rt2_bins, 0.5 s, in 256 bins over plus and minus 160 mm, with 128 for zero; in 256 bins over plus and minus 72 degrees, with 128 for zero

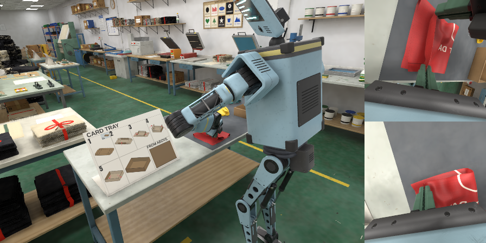R 429 129 849, 19 16 -97, 0 -99 -17, 2. L 287 135 854, 32 -47 -82, 6 -85 52, 2. Base. Camera -525 1045 1474, 72 -58 -40, -64 -76 -5

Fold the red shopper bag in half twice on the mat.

0 128 137 114 129 127 128 245 127 138 114 127 128 128 255 128 128 128
